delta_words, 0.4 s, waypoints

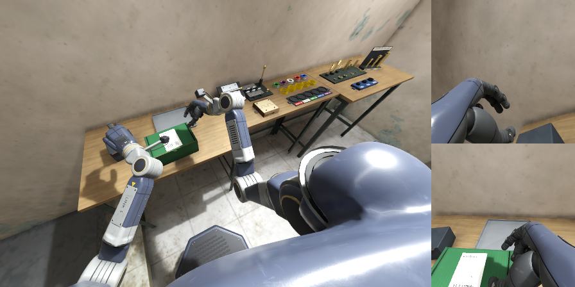R -125 445 469, -65 74 -20, -31 -2 95, 32, tips 15 14 124, 15 79 125, 6 44 74, -10 40 66, -21 39 60. L -371 436 373, -57 62 54, 50 78 -37, 30, tips 15 -25 124, 24 -69 125, 7 -70 125, -10 -40 66, -21 -39 60. Base. Camera 624, 0 80 60, 100 0 0

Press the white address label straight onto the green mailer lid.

R right 53 up 22 away 47 tipnear 1 tipright 1 close 1t500501500i500500500m500500500r500500500l500500500 L up 1 tipaway 0 open 1t500500500i500500501m500500500r500500500l500500499 B500500500
